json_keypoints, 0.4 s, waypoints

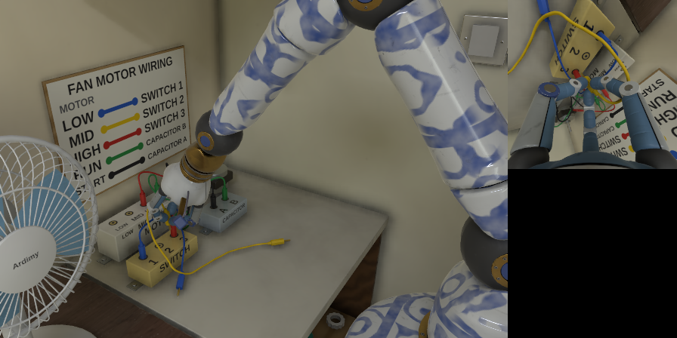R 625 1 116, 58 -5 -82, 82 10 57, 10, tips 0 -17 146, 11 -1 142, -11 -1 142. Base. Camera 74 531 586, 49 -75 -45, -83 -55 0
{"arm": {"points": [556.4, 7.1, 213.5, 613.3, -0.1, 107.1, 637.6, 2.8, 124.1], "thumb": [0.0, -16.8, 146.3], "index": [11.2, -1.4, 142.2], "middle": [-10.6, -0.6, 142.4]}, "base": [0.0, 0.0, 0.000]}

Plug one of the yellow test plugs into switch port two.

{"arm": {"points": [563.0, 17.8, 192.7, 624.1, 19.0, 88.1, 649.4, 19.0, 107.8], "thumb": [0.0, -15.3, 145.6], "index": [-12.0, -5.0, 127.4], "middle": [13.0, -4.9, 127.1]}, "base": [-0.1, -0.1, 0.000]}
